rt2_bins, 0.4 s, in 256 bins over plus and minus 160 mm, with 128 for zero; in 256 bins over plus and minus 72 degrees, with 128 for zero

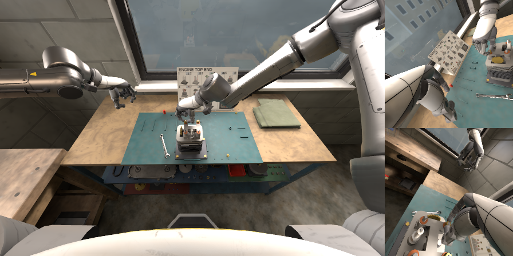R 555 33 210, 0 4 -100, 31 95 4, 1, tips 18 37 122, 19 62 123, 7 47 75, -10 44 67. L 580 287 297, 0 0 -100, -81 58 0, 13, tips 16 -30 123, 18 -72 124, 7 -47 80, -11 -44 71. Base. Head 0 50. Camera 133 1 668, 64 0 -77, 0 -100 0

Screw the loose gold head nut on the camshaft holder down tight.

0 128 127 128 127 128 56 255 128 128 128 128 128 128 128 128 126 128 128 126 128 128 128 128 128 128 223 128 128 128 128 128 128 128 128 128 128 128 128 128 128 128 128 128
